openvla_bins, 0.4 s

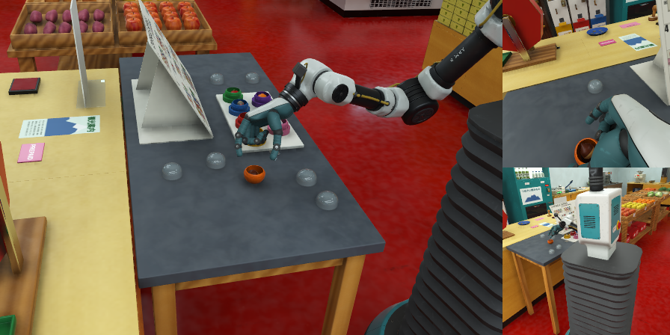R 12 -33 1094, -14 97 -19, -97 -10 21, 41, tips 15 8 124, 15 85 125, 6 43 74, -10 40 66, -21 40 59. Base. Camera 1463, 5 -84 -55

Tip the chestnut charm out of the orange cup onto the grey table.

128 130 130 101 90 124 109 128 128 128 128 128 128 128 128 128 128 128 128 128 128 128 128 128 128
